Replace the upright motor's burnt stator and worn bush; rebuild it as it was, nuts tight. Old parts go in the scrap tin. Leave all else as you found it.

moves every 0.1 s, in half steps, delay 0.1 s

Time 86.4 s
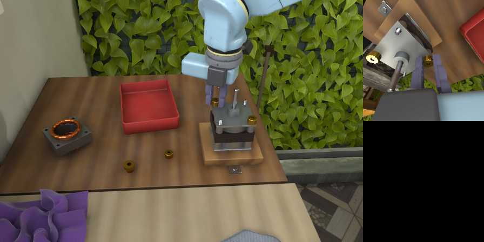C539 R520594376500600500405500530015e587509343

R502498509500400500500
R500498507500422500500
R501498504500448500500
R500498503500476500500
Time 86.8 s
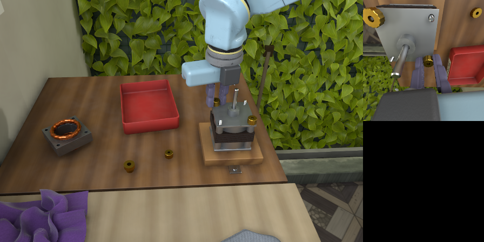C539 R521594378500600500406500466015e589510348

hold
hold
R501498502500502500510
R503498500500506500500
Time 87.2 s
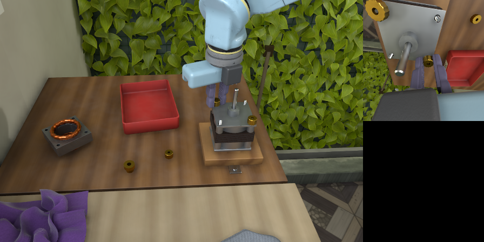C539 R521594378500600500408500460016e590510349

R506500498500530500500
R506502495500558500500
R505500494500582500500e490494473
R502500489500598500500
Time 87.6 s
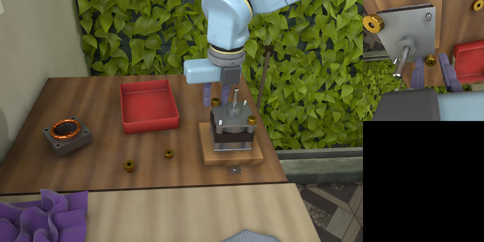C539 R522594378500600500401500489025e590509347

R498500487500606500500
R496500491500606500500
R494500492500606500500
R491500492500608500500
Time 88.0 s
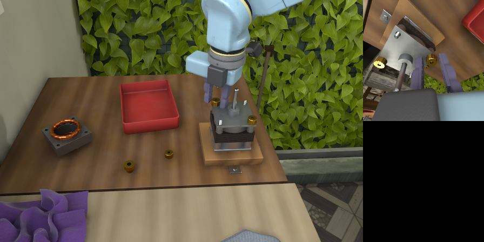C539 R521594375500600500422500563025e587508341

R490500493500610500500
R488500497500610497500
R489500498500610497500
R488502501500612500500
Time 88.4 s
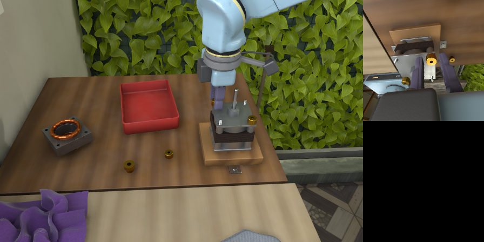C539 R519594374501600500493500600025e583509335

R490500503500612500500
R489500506500614500500
R490500507500616500500
R493500510500618500500
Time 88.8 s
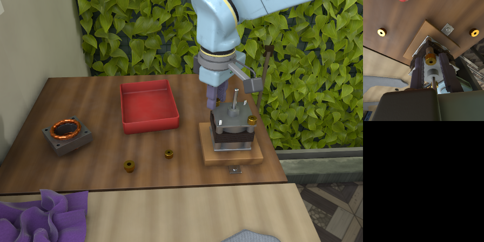C539 R517594375500600500571500570025e578511330

R494502512502616499500
R497502512499618498500e468522471
R500500513500618500500
R504500512500618500500
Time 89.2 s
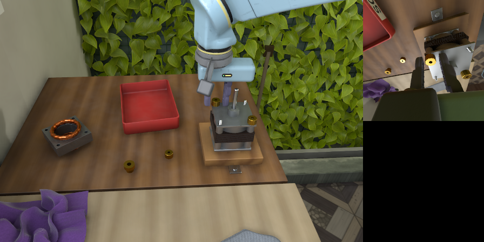C539 R516594378500600500599500489025e572515325

R506500511500618500500
R508500511500618500500
R510500507500616500500
R512500503500616500500
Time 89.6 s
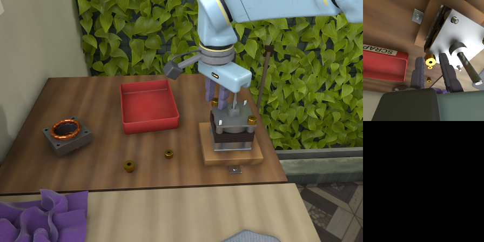C539 R517594380500600500555500416025e566520319

R512502503500618500500
R511502502500618500500
R512500499500616500500e464542462
R511500494500618500500
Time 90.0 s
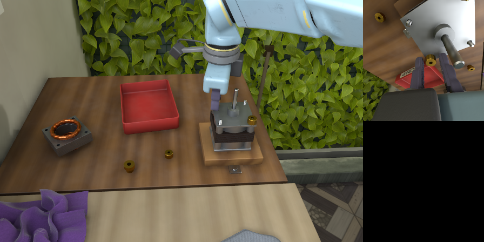C539 R520594380500600500470500405025e560526312

R508500491500612500500
R504500492500592500500
R498502491500568500474
R496502495500536500500
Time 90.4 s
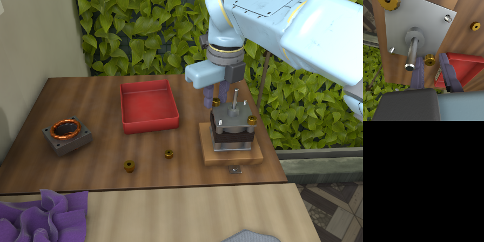C539 R521594379500600500412500452025e553536304

R498500497500502500500
R498500501499466498500
R497500502499434498500
R495500504500406500500
